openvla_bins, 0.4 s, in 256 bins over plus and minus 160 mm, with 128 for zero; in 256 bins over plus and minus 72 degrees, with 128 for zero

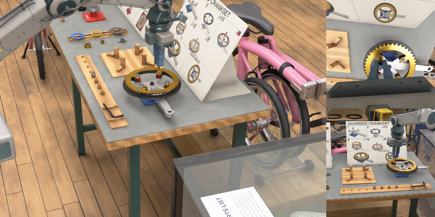R -14 -160 1846, -2 84 54, 52 47 -71, 12. Base. Camera 985, 1 -84 -54

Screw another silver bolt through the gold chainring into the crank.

128 138 135 128 127 127 0 128 128 128
